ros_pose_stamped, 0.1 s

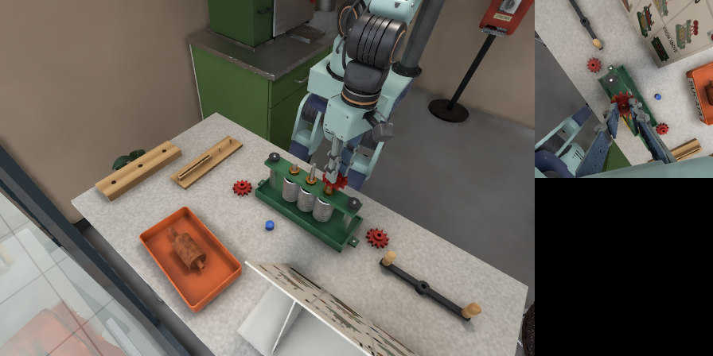R 406 156 214, 1 1 -100, 95 -32 0, 23. Base. Camera 857 280 671, -55 -38 -75, -60 80 2
pose: {position: {x: 0.4060, y: 0.1559, z: 0.2136}, orientation: {x: -0.811, y: -0.585, z: -0.006, w: 0.002}}
gripper: {position: 0.0229}
base: {forward: 0.0000, left: 0.0000, turn_left: 0.000}

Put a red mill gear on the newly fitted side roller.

pose: {position: {x: 0.4034, y: 0.1500, z: 0.2062}, orientation: {x: -0.811, y: -0.585, z: -0.002, w: 0.000}}
gripper: {position: 0.0015}
